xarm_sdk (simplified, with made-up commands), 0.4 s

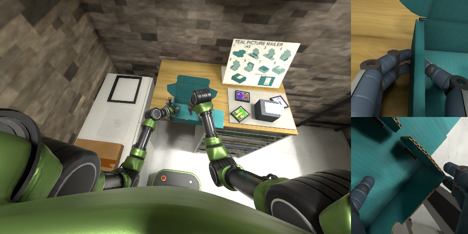R 497 -83 48, -18 -28 -94, -66 -68 33, 103, tips 0 -63 145, 12 57 147, -12 58 147. L 588 91 24, 76 -5 -64, -6 -100 -1, 4, tips 0 17 143, 12 -3 145, -12 -3 144. Base. Camera 96 8 814, 45 6 -89, 13 -99 0
right.set_servo_cartesian([496.7, -83.0, 48.4, 160.8, -3.7, -43.1])
right.set_gripper_position(696)
right.move_thumb(0.0, -62.7, 145.3)
right.move_index(11.5, 57.4, 146.7)
right.move_middle(-11.5, 57.9, 146.8)
left.set_servo_cartesian([588.1, 90.7, 23.7, -179.5, -50.0, -4.1])
left.set_gripper_position(24)
left.move_thumb(0.0, 17.2, 143.0)
left.move_index(11.5, -3.4, 145.2)
left.move_middle(-11.5, -3.4, 144.5)
base.move(0.0, 0.0, 0.0)

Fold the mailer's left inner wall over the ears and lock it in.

right.set_servo_cartesian([486.4, -106.9, 107.1, 164.9, -8.6, -38.6])
right.set_gripper_position(505)
right.move_thumb(0.0, -46.4, 145.3)
right.move_index(11.5, 43.0, 146.7)
right.move_middle(-11.5, 44.4, 146.8)
left.set_servo_cartesian([571.0, 90.8, 25.5, -179.7, -50.4, -1.9])
left.set_gripper_position(0)
left.move_thumb(0.0, 9.8, 140.6)
left.move_index(11.5, 3.7, 142.4)
left.move_middle(-11.5, 2.8, 142.1)
base.move(0.0, 0.1, 0.0)
